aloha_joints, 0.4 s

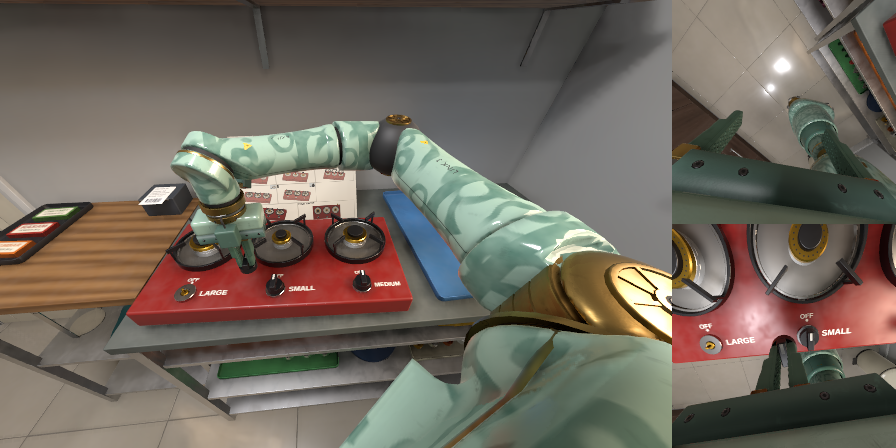R joints 103 29 -93 96 -120 108 62, 489 -115 164, -1 0 -100, -50 -87 1, 11. L joints 158 73 -130 122 155 -122 86, 357 354 283, 0 0 -100, 0 -100 0, 110. Torso joints 331. Base. Head -41 40. Camera 133 -55 517, 58 -50 -64, -65 -76 0
[2.760, 1.274, -2.271, 2.128, 2.704, -2.123, 1.509, 1.00, 1.792, 0.508, -1.630, 1.681, -2.087, 1.887, 1.089, 0.10, 0.331, 0.000, 0.000, 0.000, -0.709, 0.697]

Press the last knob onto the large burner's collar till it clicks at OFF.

[2.760, 1.276, -2.271, 2.127, 2.704, -2.123, 1.508, 1.00, 1.752, 0.164, -1.624, 1.293, -2.102, 1.869, 1.169, 0.00, 0.331, 0.000, 0.000, 0.000, -0.708, 0.697]
